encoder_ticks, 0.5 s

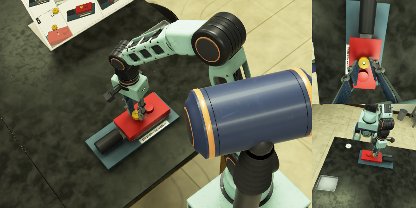R joints 9 20 26 114 -11 48 91, 445 100 95, 0 0 -100, 93 37 0, 31. Torso joints 396. Base. Camera -291 432 1295, 49 -27 -83, -59 -80 -9
2151,2277,2345,3349,1918,2593,3088,31,396,0,0,2048

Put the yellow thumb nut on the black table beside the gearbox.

2271,2299,2490,3352,1843,2604,2481,0,396,0,0,2048
